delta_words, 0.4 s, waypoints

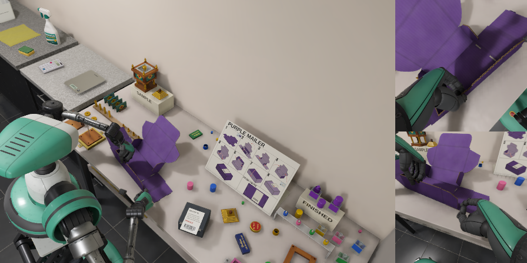R -217 1391 903, -43 82 38, 66 0 75, 0, tips 33 78 94, 29 110 121, 5 40 64, -10 38 59, -22 37 55. L -311 1361 1119, -31 93 -20, -80 -37 -46, 0, tips 15 -41 123, 19 -54 123, 4 -53 124, -12 -49 120, -27 -53 110. Base. Camera 2267, 4 71 71, 100 -5 0

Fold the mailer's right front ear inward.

R left 6 down 6 away 28 ccw 4t500500500i500500500m500500501r500500500l500500501 L left 3 down 7 near 1 tipleft 1t502472486i501514494m500506497r500501499l500500500 B500500500
